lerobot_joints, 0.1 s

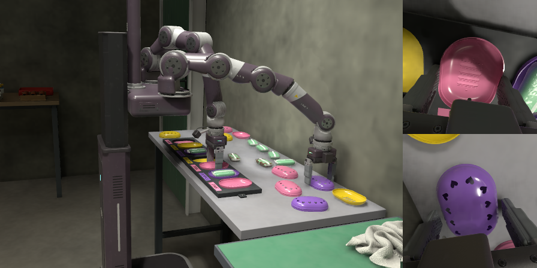R joints 25 90 2 37 0 51 65, 559 -424 21, 0 0 -100, -100 1 0, 90. L joints -64 52 33 79 0 15 64, 237 -165 29, 0 0 -100, 1 -100 0, 84. Torso joints 805. Base. Camera -327 -1597 520, 32 92 -23, 94 -33 3
{"right_j1.pos": 25.1, "right_j2.pos": 89.7, "right_j3.pos": 2.2, "right_j4.pos": 36.9, "right_j5.pos": 0.0, "right_j6.pos": 51.0, "right_j7.pos": 65.2, "right_grip.pos": 96, "left_j1.pos": -63.5, "left_j2.pos": 51.8, "left_j3.pos": 33.5, "left_j4.pos": 79.0, "left_j5.pos": 0.2, "left_j6.pos": 15.5, "left_j7.pos": 63.7, "left_grip.pos": 89, "t1.pos": 804.6, "forward.pos": 0.0, "left.pos": 0.0, "turn_left.pos": 0.0}

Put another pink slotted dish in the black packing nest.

{"right_j1.pos": 25.1, "right_j2.pos": 89.9, "right_j3.pos": 2.1, "right_j4.pos": 36.7, "right_j5.pos": 0.0, "right_j6.pos": 51.1, "right_j7.pos": 65.2, "right_grip.pos": 96, "left_j1.pos": -63.6, "left_j2.pos": 51.7, "left_j3.pos": 33.6, "left_j4.pos": 79.1, "left_j5.pos": -0.5, "left_j6.pos": 15.2, "left_j7.pos": 64.4, "left_grip.pos": 85, "t1.pos": 804.6, "forward.pos": 0.0, "left.pos": 0.1, "turn_left.pos": 0.0}
